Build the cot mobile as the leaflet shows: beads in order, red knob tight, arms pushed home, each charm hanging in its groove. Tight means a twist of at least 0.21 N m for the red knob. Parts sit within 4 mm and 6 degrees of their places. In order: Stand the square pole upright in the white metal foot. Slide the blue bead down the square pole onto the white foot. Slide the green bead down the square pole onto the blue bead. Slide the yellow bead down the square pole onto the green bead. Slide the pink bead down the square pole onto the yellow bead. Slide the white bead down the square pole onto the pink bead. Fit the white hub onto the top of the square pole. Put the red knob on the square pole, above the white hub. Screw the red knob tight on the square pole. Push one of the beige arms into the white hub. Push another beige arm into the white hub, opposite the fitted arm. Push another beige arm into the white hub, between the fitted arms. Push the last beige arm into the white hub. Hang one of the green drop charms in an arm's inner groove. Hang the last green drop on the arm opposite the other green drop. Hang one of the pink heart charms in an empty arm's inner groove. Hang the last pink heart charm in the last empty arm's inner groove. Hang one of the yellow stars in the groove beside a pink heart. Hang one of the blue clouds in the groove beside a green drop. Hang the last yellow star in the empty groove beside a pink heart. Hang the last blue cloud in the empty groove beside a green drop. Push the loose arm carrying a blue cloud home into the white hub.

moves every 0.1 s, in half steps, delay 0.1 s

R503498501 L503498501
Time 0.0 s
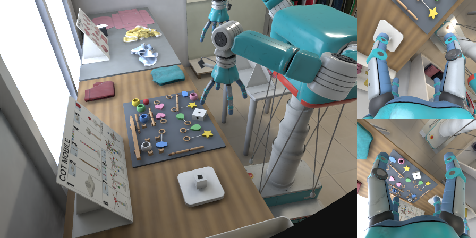C538 R539607525500600500518500402126t500427623i572500623m500572623r428500623e571538589 L533620428500600500483500599126t500573623i573500623m500427623r427500623e592579386

R503494501 L502494499
R502486499e497494503 L502486499e498496501
R502474499e495484504 L503474501e497488499
R503466501e495474504 L503464501e498478501
R503458501e495468504 L503456501e498472501
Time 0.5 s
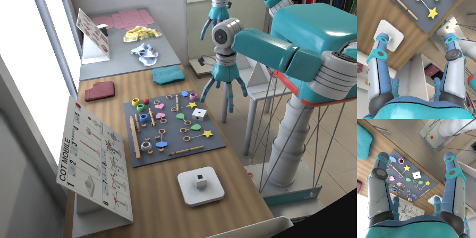C538 R539604525500600500518500402126t500427623i572500623m500572623r428500623e571536590 L533617428500600500483500599126t500573623i573500623m500427623r427500623e591578386

R503448501e497464503 L503450501e498466501
R502448499e497464503 L502448499e499464503
R502454499e497464503 L502454499e499466503
R503458501e497464503 L501458502e498466501
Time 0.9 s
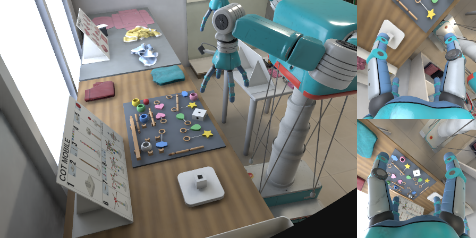C538 R539594525500600500518500402126t500427623i572500623m500572623r428500623e570528591 L534607428500600500483500599126t500573623i573500623m500427623r427500623e591570387

R503454501e499462503 L503454501e498464501
R501456502e498462501 L502456499e500462500
R502458499e496464501 L502458499e500462500
R502456499e496464501 L502456499e500464500
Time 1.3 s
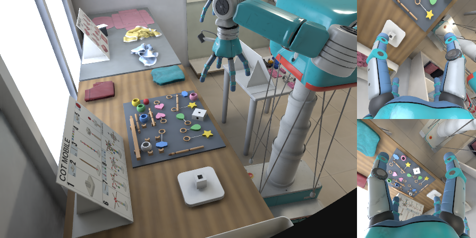C538 R539584526500600500518500402126t500427623i572500623m500572623r428500623e569520591 L534598428500600500483500599126t500573623i573500623m500427623r427500623e591562387

R502458499e496464501 L501458502e500464500
R503458501e496464501 L501458502e498464501
R503458501e496464501 L503456501e500464500
R502456499e496464501 L502456499e500464500
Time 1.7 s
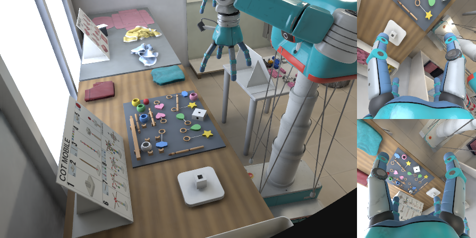C538 R539575525500600500518500402126t500427623i572500623m500572623r428500623e569512591 L533589428500600500483500599126t500573623i573500623m500427623r427500623e591554387

R502458499e496464501 L502458499e500464500
R503458501e496464501 L503458501e500464500
R503458501e497464503 L503458501e500464500
R503456501e496464501 L503456501e500464500
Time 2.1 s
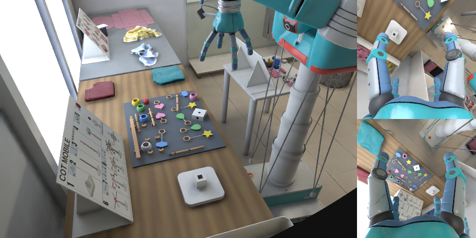C538 R539566525500600500518500402126t500427623i572500623m500572623r428500623e568504592 L533580428500600500483500599126t500573623i573500623m500427623r427500623e590546388

R503458501e494466502 L502458499e500466500
R502460499e494468502 L502460499e500466500
R502464499e492470503 L502464499e499470498
R502472499e491472503 L503470501e499474498
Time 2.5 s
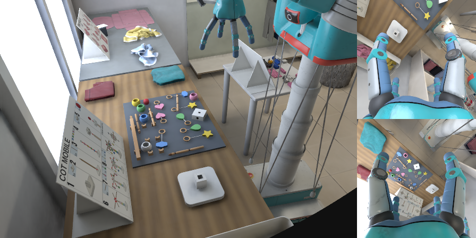C538 R539558525500600500518500402126t500427623i572500623m500572623r428500623e567496592 L533571428500600500483500599126t500573623i573500623m500427623r427500623e590538388

R503484501e491486503 L503482501
R503492501e494500502
hold
hold
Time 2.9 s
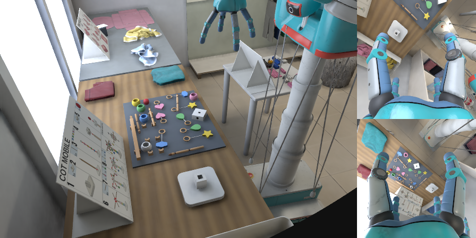C538 R539554525500600500518500402126t500427623i572500623m500572623r428500623e565493593 L533568428500600500483500599126t500573623i573500623m500427623r427500623e590534387

hold
hold
L484496497t500493500i493500500m500507500r507500500e492492509
L461496492t500488500i488500500m500512500r512500500e484484520
